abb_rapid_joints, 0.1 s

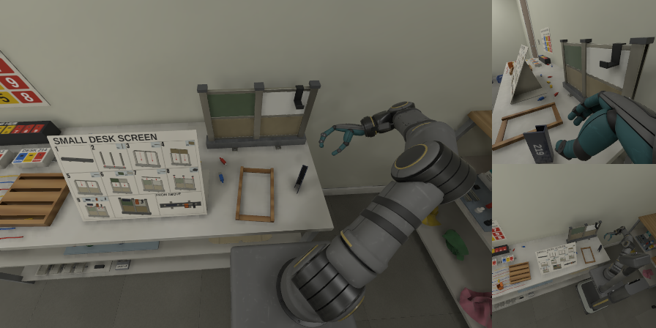R joints 57 51 28 70 28 92 -60, 441 -144 174, -46 57 -68, 78 62 -2, 35, tips 13 16 104, 18 63 105, 4 63 105. Torso joints 581. Base. Camera 13 153 694, 59 -4 -81, -6 -100 0
MoveAbsJ [56.7,50.5,28.3,69.8,27.6,91.8,-59.8], vmax, fine, tool0;
g_MoveTo 34.7;
Set_thumb [12.6,15.8,104.3];
Set_index [17.9,62.7,105.5];
Set_middle [3.8,63.4,105.4];
Set_torso [580.8];
Set_base [0.0,0.0,0.0];

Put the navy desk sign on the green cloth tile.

MoveAbsJ [52.1,54.2,28.6,69.4,23.6,92.2,-63.3], vmax, fine, tool0;
g_MoveTo 35.3;
Set_thumb [12.7,15.5,104.3];
Set_index [17.9,62.6,105.5];
Set_middle [3.7,63.5,105.5];
Set_base [0.1,-0.2,0.0];
